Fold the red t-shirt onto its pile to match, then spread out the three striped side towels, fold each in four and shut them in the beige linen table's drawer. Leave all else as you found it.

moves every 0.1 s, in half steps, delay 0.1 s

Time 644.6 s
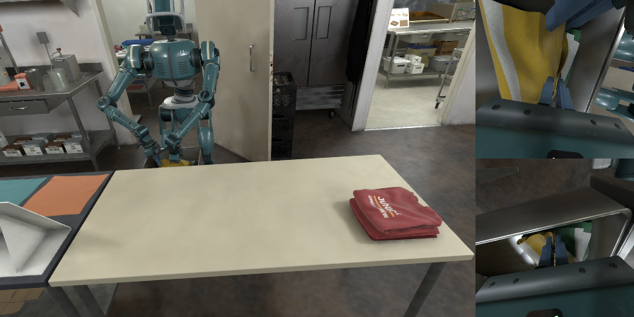C532 R381708567528596501498500600004e309631609 L404705570485586550502450587003e453624596

hold
hold
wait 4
R500502502500500500510
R500502504500500500515
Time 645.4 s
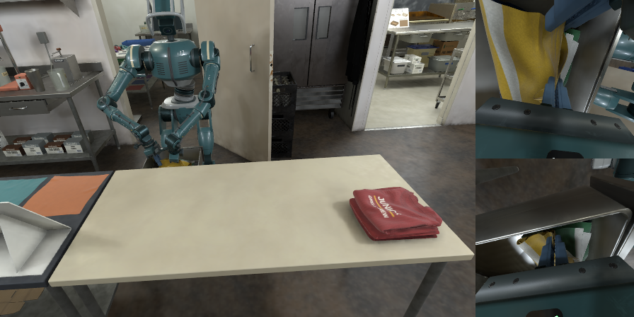C532 R381708567528596501498500600009e309631609 L404705570485586550502450587003e453624596

R499500510
R498496514500498500503
R496486516
R494476515500500500500
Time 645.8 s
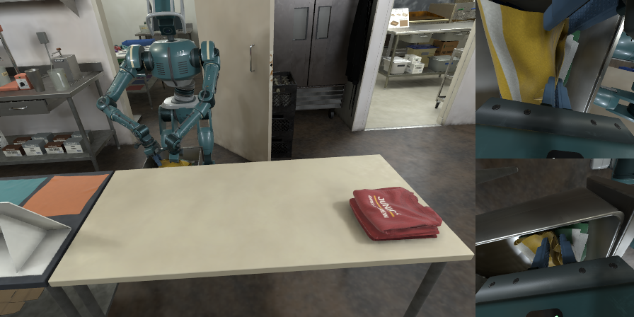C532 R381707569528596501497500600021e307631610 L404705570485586550502450587003e453624596

R491470513e478482502
R489468509
R487466507498500500500
R487466505494500499503
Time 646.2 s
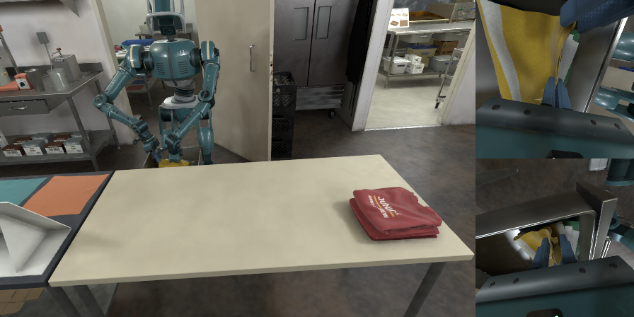C532 R379700572528596500497501600021e302627611 L404705570485586550502450587003e453624596

R486468502492502499500
R486468502494502501500
R485468504494500501500
R486468502494500499504
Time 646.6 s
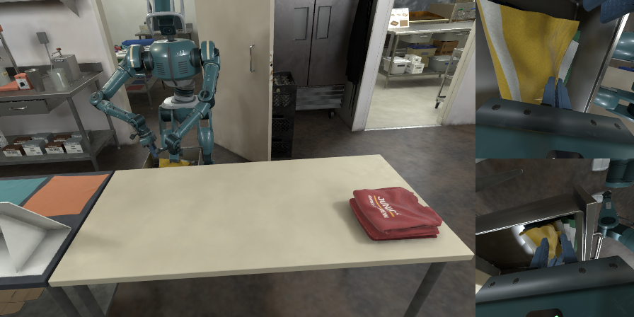C532 R375693572527596494498506600024e297624613 L404705570485586550502450587003e453624596

R483470504496500500500
R485470504496500500500
R488476503
R490482501498500500500
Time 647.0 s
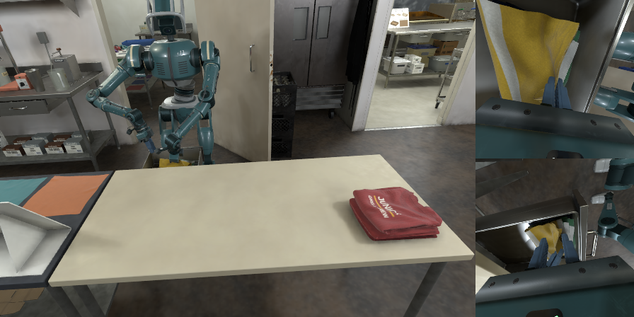C532 R373687573528596491498509600028e293621615 L404705570485586550502450587003e453624596

R494490499
R500496500498500500503
hold
R500502500
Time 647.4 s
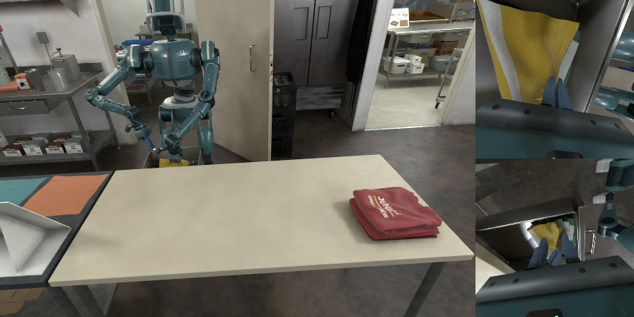C532 R372685573528596490498511599031e292620615 L404705570485586550502450587003e453624596

hold
hold
hold
L500494500496500500500
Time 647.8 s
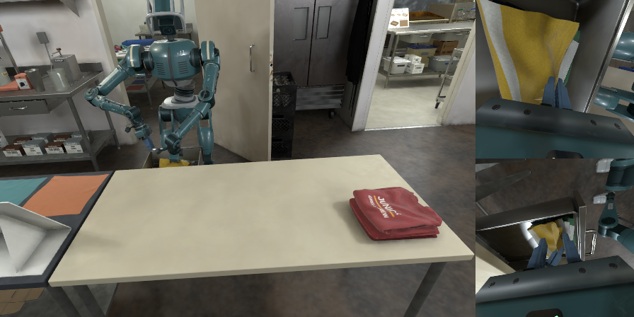C532 R372685573528596490498511599031e292620615 L404705570485586550502450587003e453624596

L500486498492500499500e531486489
L502476496488500497500
L503470494484498496500
L503466494480498496500
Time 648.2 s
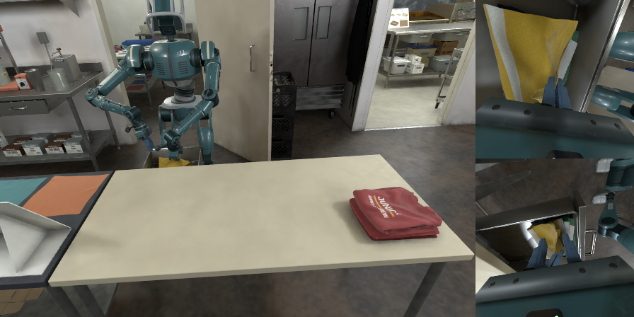C532 R372685573528596490498511599031e292620615 L404700570487590542501458591003e461621593

L501466492478498496500
L501468488478500496500
L502468484478500496500
L502470480478500496500
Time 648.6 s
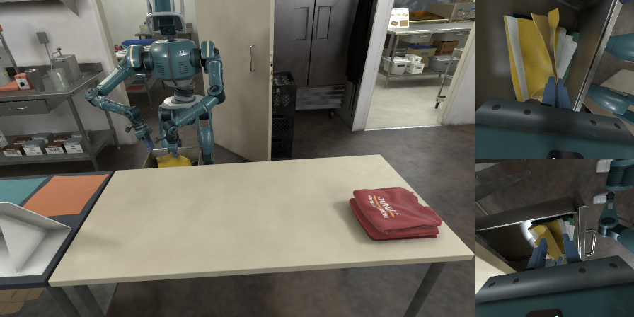C532 R372685573528596490498511599031e292620615 L404693567490596526499473596003e469615591

L502472480478500496500
L503472476478500496500
L501474470480500496500
L502480468483500494500
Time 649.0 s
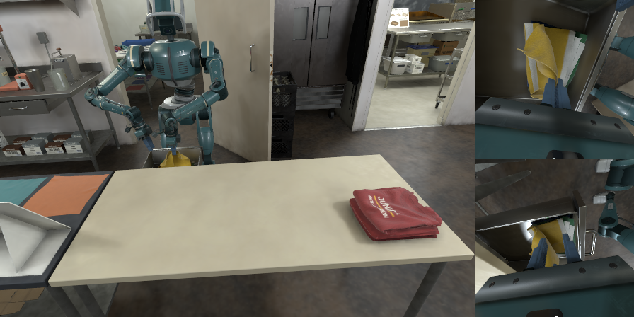C532 R372685573528596490498511599031e292620615 L405687561493599509498490600003e471610590

L504484466485500494500
L504488466488500497500e493482493
L502492464492498497500
L502494462494500497500
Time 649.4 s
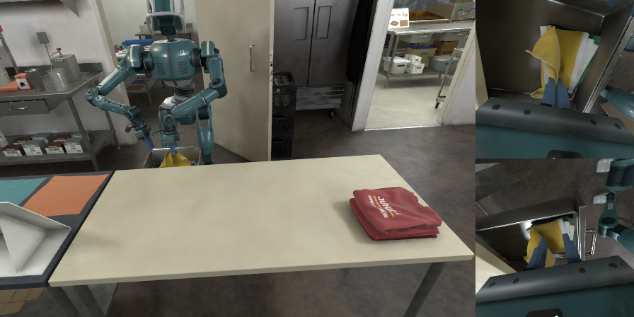C532 R372685573528596490498511599031e292620615 L405684555496600502497498600003e469607588

L502496466496500500500
L501496472
L500498480498500500500
L501500490
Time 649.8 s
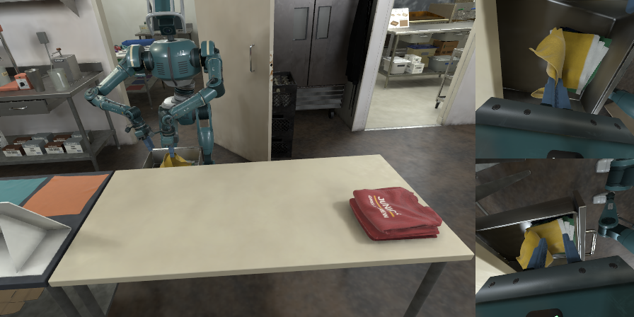C532 R372685573528596490498511599031e292620615 L406684548497600500498500600003e467607588

hold
hold
hold
hold
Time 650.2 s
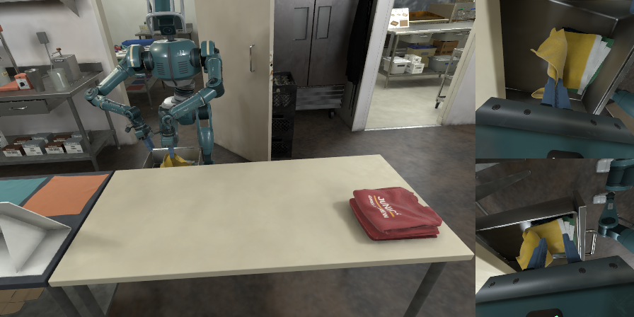C532 R372685573528596490498511599031e292620615 L406684548497600500498500600003e467607588

hold
hold
L500494498498500500500
L501488494496500500500
L501482490490500501500
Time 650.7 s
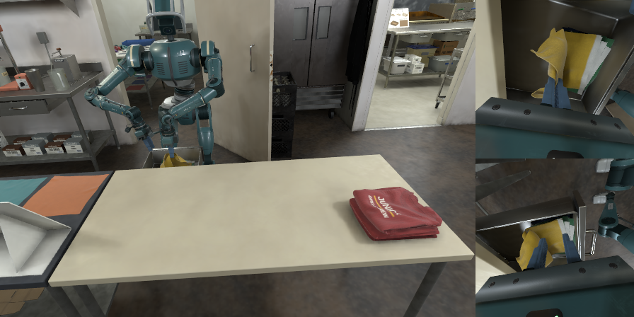C532 R372685573528596490498511599031e292620615 L406682547497600498498502600003e467606588

L502478484484500500500
L503484476478500500500
L501492470474500499500
L501496472478498500500
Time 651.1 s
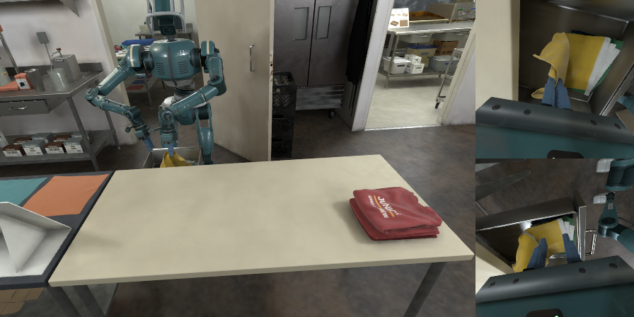C532 R372685573528596490498511599031e292620615 L406679543497599483498517599003e470603587

L500498480484500500500
L501500490490500501500
hold
L500500500500500500500
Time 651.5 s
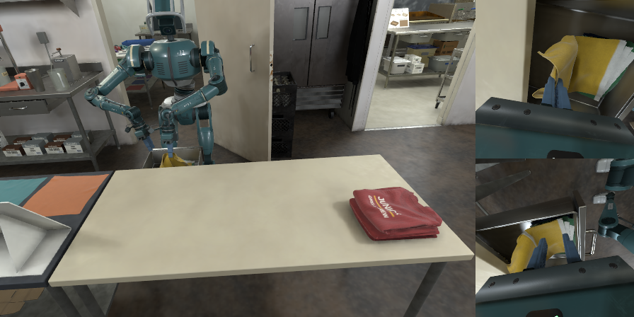C532 R372685573528596490498511599031e292620615 L406679540497597475497525597003e471603587

hold
hold
hold
hold
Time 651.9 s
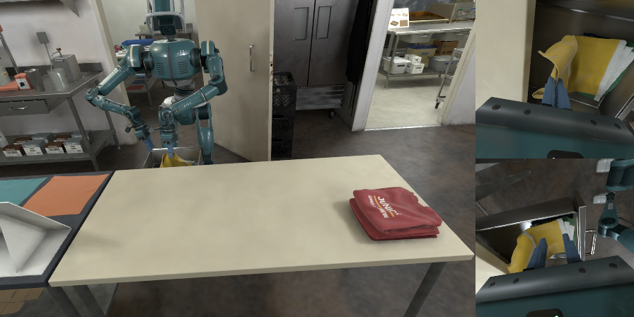C532 R372685573528596490498511599031e292620615 L406679540497597476497524597003e471603587

hold
hold
hold
L500502504498500500500
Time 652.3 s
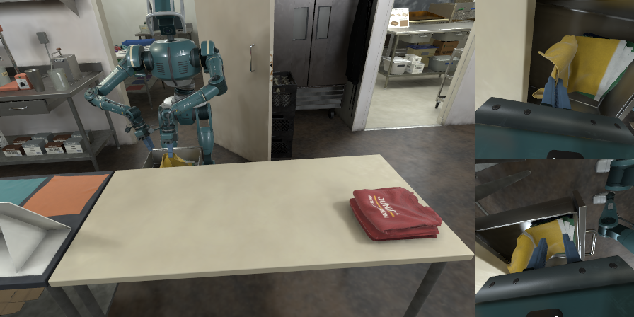C532 R372685573528596490498511599031e292620615 L406679540497597476497524597003e471603587

L499506510494500499500
L498510516490500499500e506498501
L498512520488498499500e506498501
L498510522486498500500
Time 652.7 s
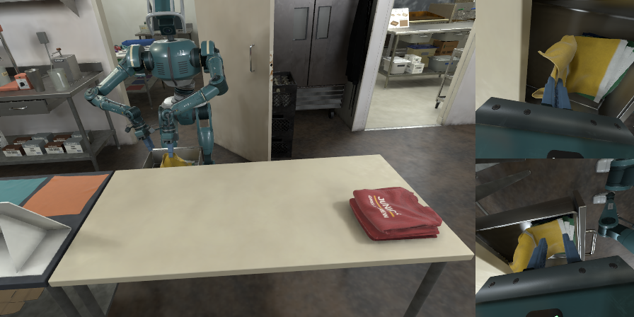C532 R372685573528596490498511599031e292620615 L406681543498595470497530595003e472603588

L497508524484500500500
L498506522482500500500
L497504524482500500500
L497504524482500500500
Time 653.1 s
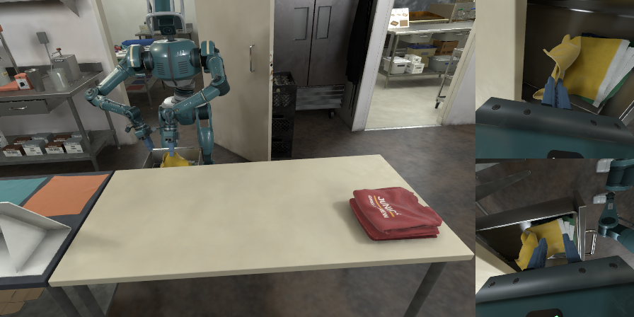C532 R372685573528596490498511599031e292620615 L405682549498590456497544590003e474605588

L497504524480500500500
L497506524480500500500
L500506522480500498500
L500508522480500500500
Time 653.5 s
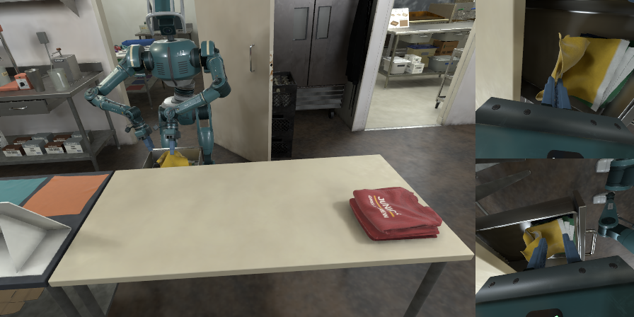C532 R372685573528596490498511599031e292620615 L405683553498583445497555583003e474608589

L496508522480500500500e492516503
L498510522480498500500e487520505
L498510520480500500500e487518505
L498508518484500500500e489520507
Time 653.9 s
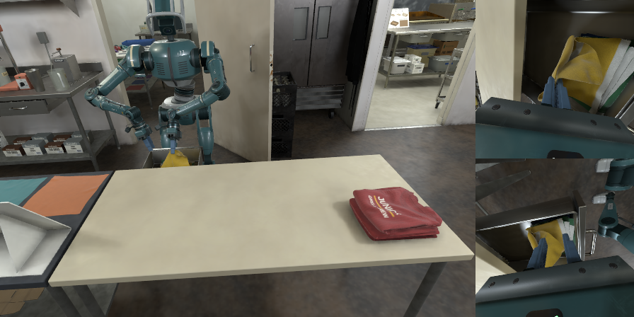C532 R372685573528596490498511599031e292620615 L404686559498573432497568573003e472612591

L499506512488500501500e493516505
L499504506
hold
hold
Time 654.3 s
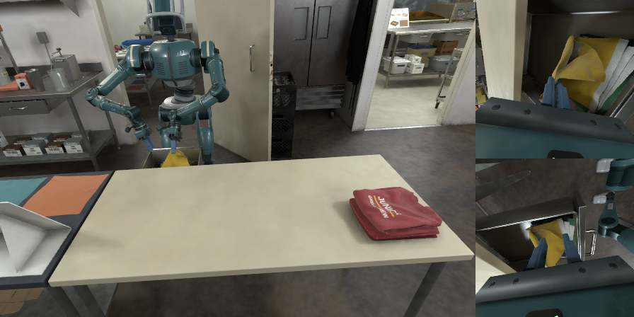C532 R372685573528596490498511599031e292620615 L404686560498571429497571571003e471614591

hold
hold
hold
hold
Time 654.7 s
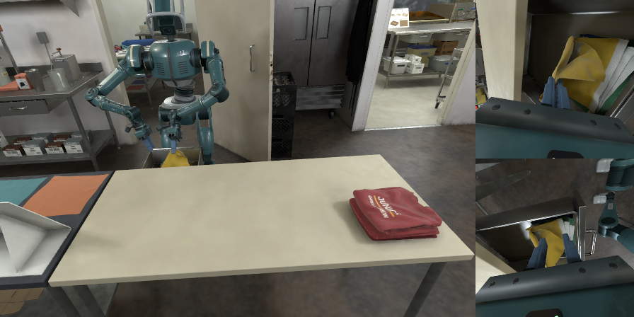C532 R372685573528596490498511599031e292620615 L404686560498571429497571571003e471614591

hold
hold
hold
hold
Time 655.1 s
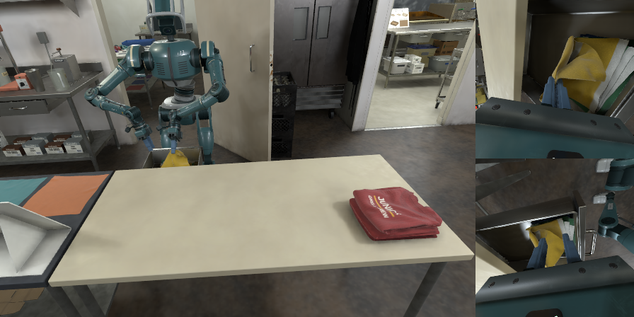C532 R372685573528596490498511599031e292620615 L404686560498571429497571571003e471614591

hold
hold
hold
hold
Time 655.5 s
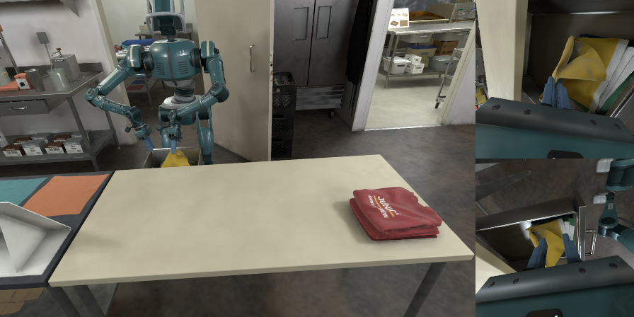C532 R372685573528596490498511599031e292620615 L404686560498571429497571571003e471614591

hold
hold
hold
L499506508506500499500
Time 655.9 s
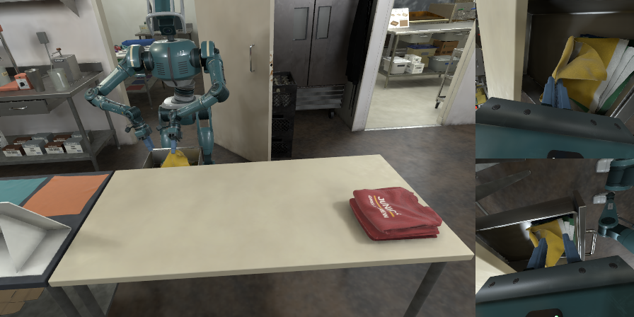C532 R372685573528596490498511599031e292620615 L404686560498571429497571571003e471614591

L498512516514500500500
L498516522524500499500
L499520526534500500500
L497522526536500500500
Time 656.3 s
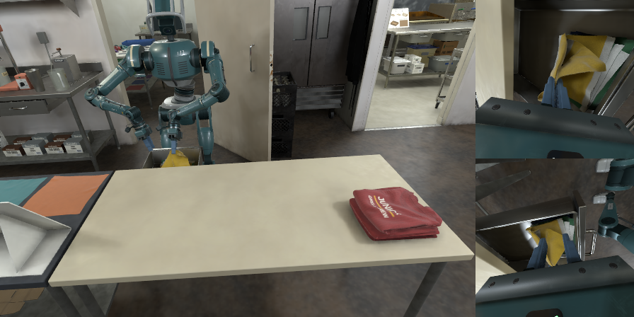C532 R372685573528596490498511599031e292620615 L404690564499582443497557582003e472614591

L497524524536502500500
L498524520536502500500
L498522516536500500500
L499518512530500501500e496494498
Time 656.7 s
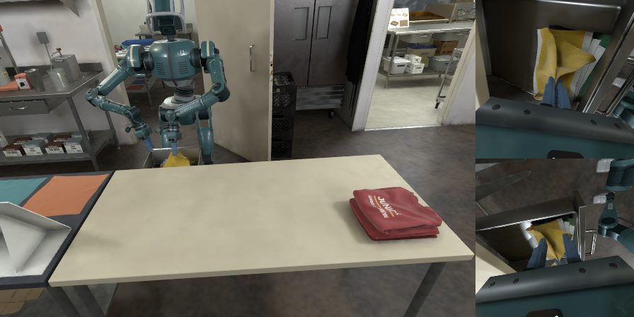C532 R372685573528596490498511599031e292620615 L403695568499594466497534594003e473613591

L499512510522500502500
L500506504
L500502502504500500500
L500500500
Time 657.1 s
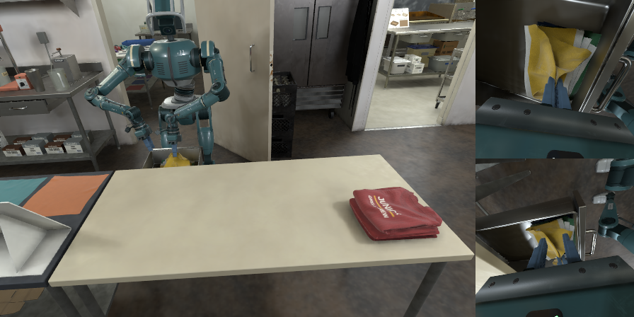C532 R372685573528596490498511599031e292620615 L403696570497597476497524597003e472613591

hold
hold
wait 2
L500506502502500498500
L499512506506500499500
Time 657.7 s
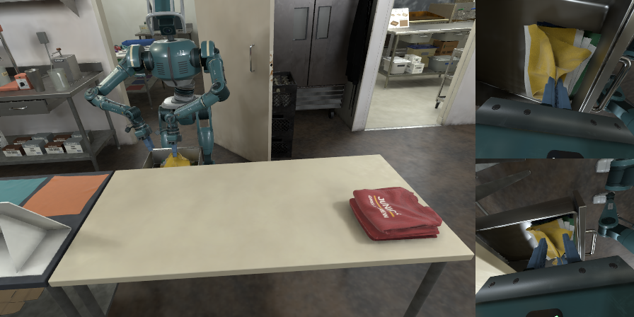C532 R372685573528596490498511599031e292620615 L403697569498597476497524597003e472613591

L499518508510500499500
L497520508512500499500
L497524508512500499500
L497524506512500499500
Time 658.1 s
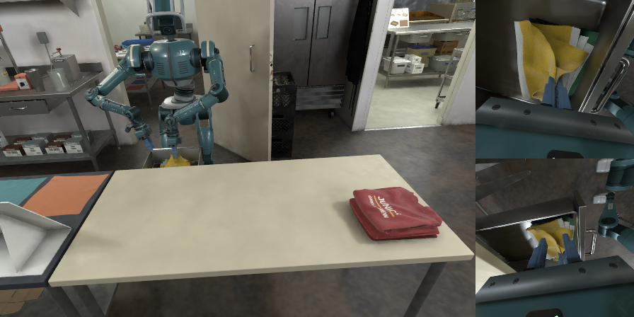C532 R372685573528596490498511599031e292620615 L403702571499599486497514599003e470615592

L499524506510500497500
L500524504510500497500
L500520504
L498514502504500498500
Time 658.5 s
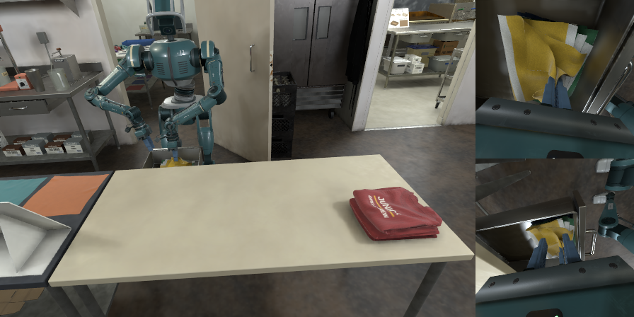C532 R372685573528596490498511599031e292620615 L402706572500600491498509600003e467618593

hold
L500502500502500500500
hold
hold
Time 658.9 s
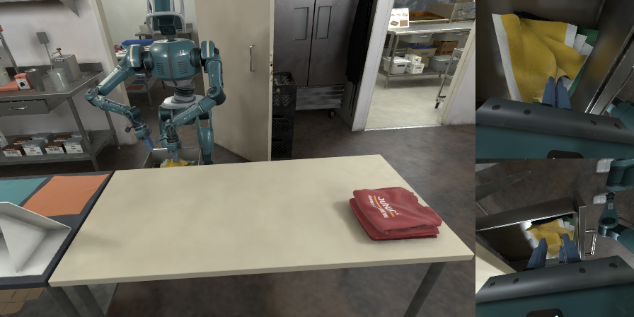C532 R372685573528596490498511599031e292620615 L402707572500600493498507600003e467618593

R496496502 L500500498
R492492503500502500500 L500500498502500500507
R485488504498502500500 L500502496504500502500
R483488506496502500500 L500502496504500504509
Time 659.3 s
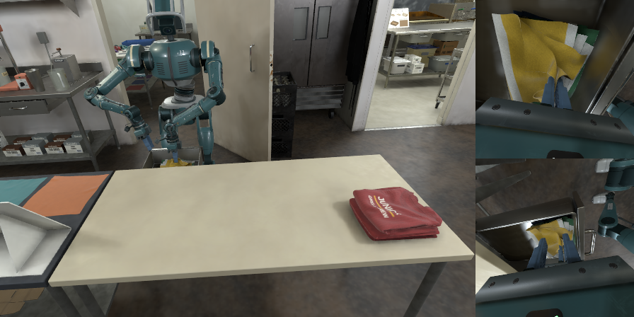C532 R369683573528595489499512599031e290619616 L402707571499600494498506600013e467619593

R481486506 L500502496504500504500
R481486506498500500500 L498502498504500504500
R481486506496500500500 L494500497504500504500
R481486506 L490500497503500506500
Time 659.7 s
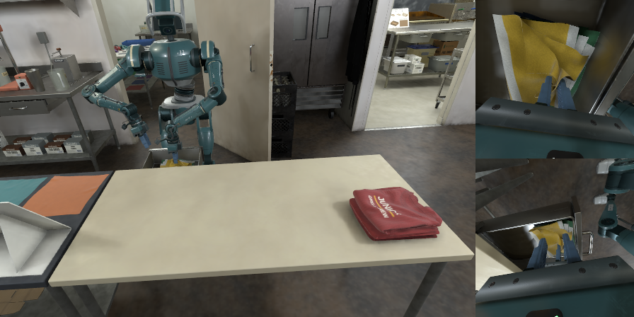C532 R366681575528595487500514599031e286616620 L402707571496600497497503600013e468619593

R481484508498500500500 L482500498503500508500
R483486508498500502500 L478500498501500508500
R483488506 L474500497501500510500
R485488506498500500500 L474500497501500510500
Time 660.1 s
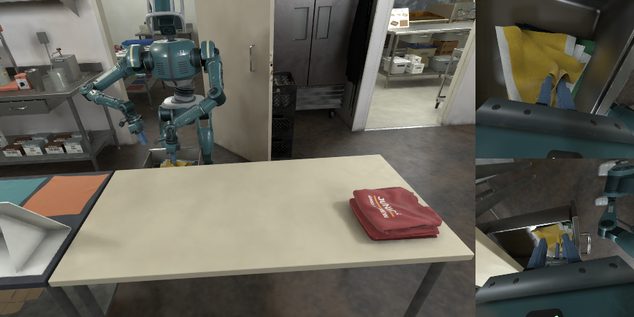C532 R362678576527595485500516599031e283613622 L398707570490599498497502600013e467620594

R485488506 L474500497501500508500
R487490507 L472500499501500508500
R490494503 L478500500501500506500e488500499
R494496501498500500500 L486500498502500504500e492498497
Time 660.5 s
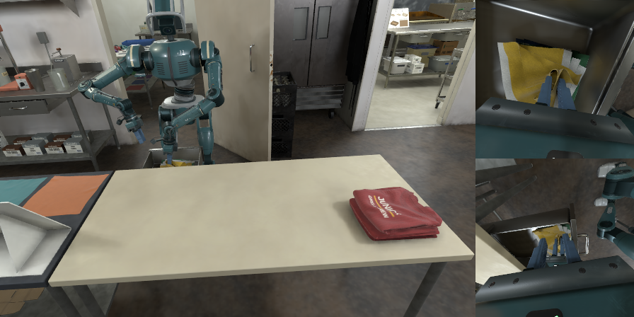C532 R359676577528595484500516599031e281611625 L392707570484599499497500600013e464621594

L492500497
L496500500500500502500
R500498500
hold
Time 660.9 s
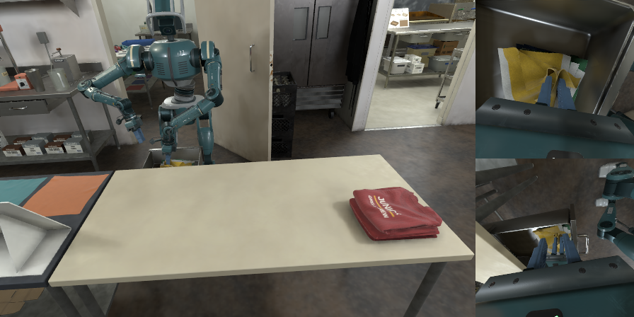C532 R359675577528595484500517599031e280611625 L391707570483598499497500600013e464621594

R500500500 L500500500500500500493
L500500500500500500493
hold
hold
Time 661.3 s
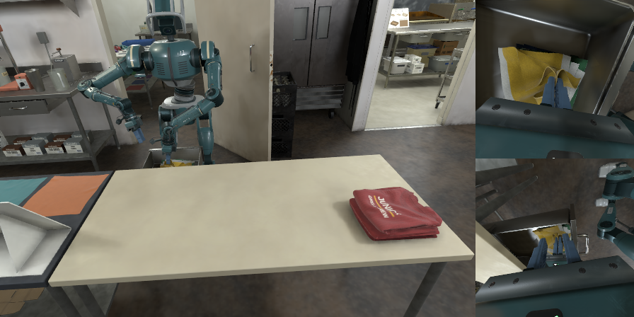C532 R359675577528595484500517599031e280611625 L391707570483598499497500600004e464621594

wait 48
L504490496
L507476493
L510462485
L512452481
L512448479
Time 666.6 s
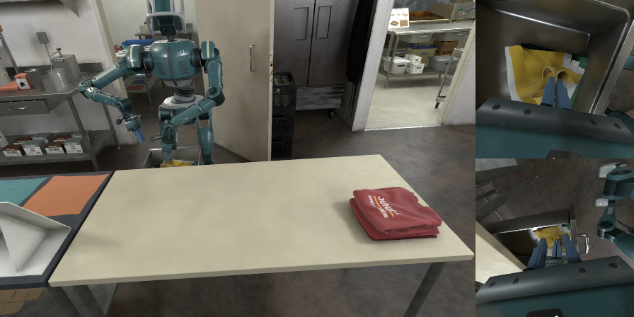C532 R359675577528595484500517599031e280611625 L393701568483598499497500600004e467617592

L514450479500502500500
L512460485
L507470489
L503484494
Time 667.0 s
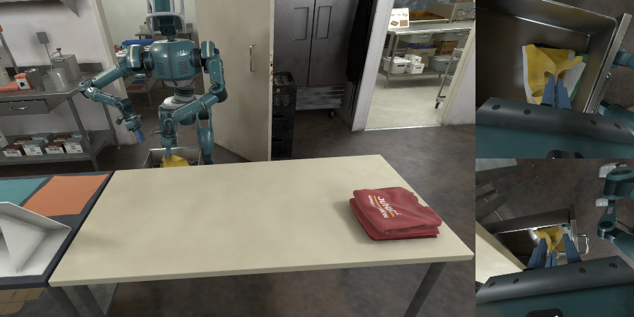C532 R359675577528595484500517599031e280611625 L395692564482598499498500600004e471613591

L500494498
hold
hold
L504486496502500500497
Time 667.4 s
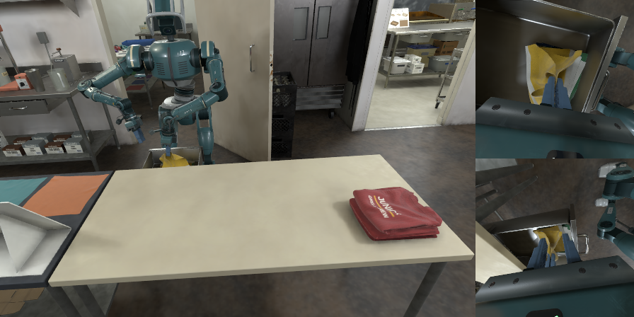C532 R359675577528595484500517599031e280611625 L396690563483598500498500600004e471613591

L511472493e511478493
L513466489500498500500
L513470491
L507480495
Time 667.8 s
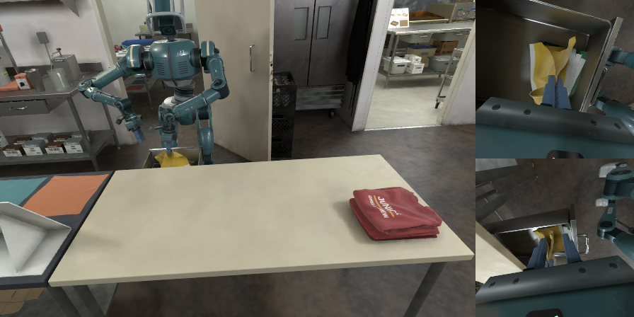C532 R359675577528595484500517599031e280611625 L398684562482598500497500600003e474608590

hold
hold
hold
hold
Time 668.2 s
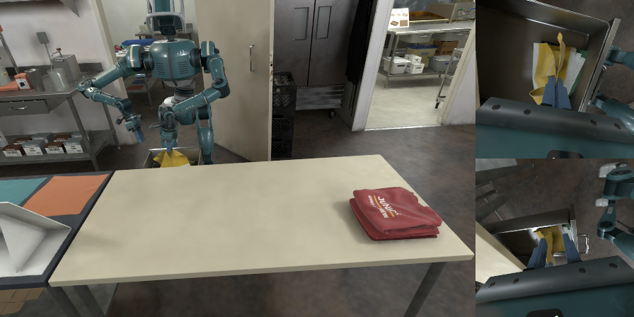C532 R359675577528595484500517599031e280611625 L398683561482598500497500600003e474608589

hold
hold
hold
hold
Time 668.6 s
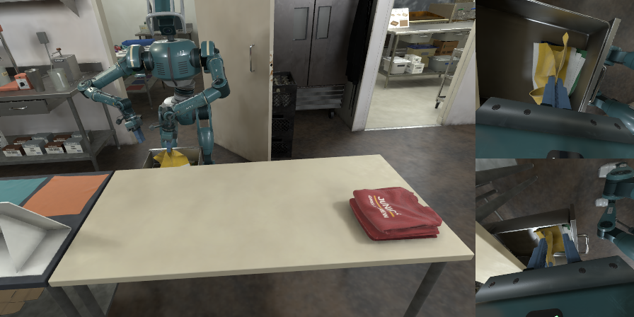C532 R359675577528595484500517599031e280611625 L398683561482598500497500600003e474608589

hold
L504486500
L508470499
L513452495498502498500
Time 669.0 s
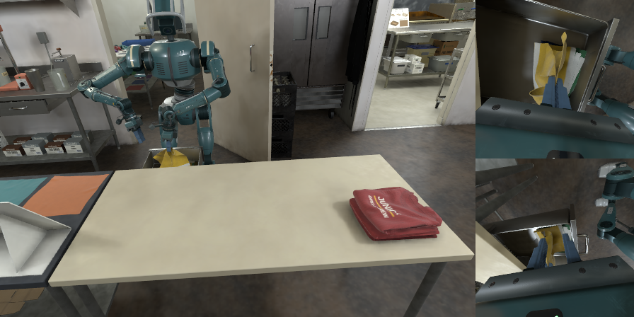C532 R359675577528595484500517599031e280611625 L399679561483598500497500600003e475606589

L517442496496504496500
L517436496494506495500
L519436494492508495500
L519436494493510493500e517456496
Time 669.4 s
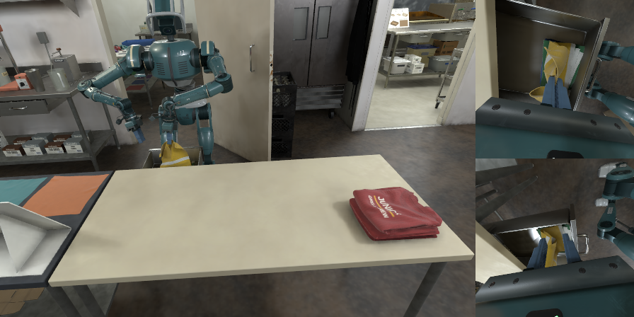C532 R359675577528595484500517599031e280611625 L403665560486599495502505600003e479599588

L519436492491510491500e511454495
L519436492487514487500e505450494
L521438490486518484500
L519446490484522482500
